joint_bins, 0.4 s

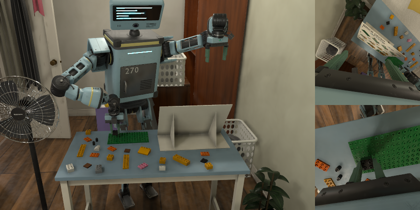R joints 70 59 -103 130 50 -72 101, 255 -244 52, -1 0 -100, 37 93 0, 31. L joints 122 35 -81 68 98 -115 36, 530 281 512, 0 0 -100, 0 -100 0, 110. Torso joints 500. Base. Camera 1674 -692 828, -82 43 -38, 47 88 0

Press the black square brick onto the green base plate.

124 126 127 124 124 131 130 0 128 128 128 128 128 128 129 255 128 128 128 128
